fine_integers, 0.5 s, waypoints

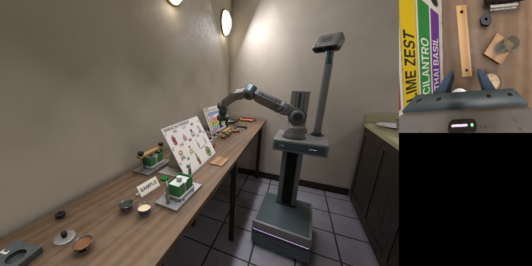R -104 -640 72, -33 -2 -94, -7 100 0, 56. Base. Camera 1591 73 516, -83 -49 -27, -51 86 -1
-10430,-64040,7211,958,-27990,115,5578,0,0,0

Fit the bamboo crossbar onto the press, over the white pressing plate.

-15187,-64251,5095,956,-27905,171,5578,1,0,0
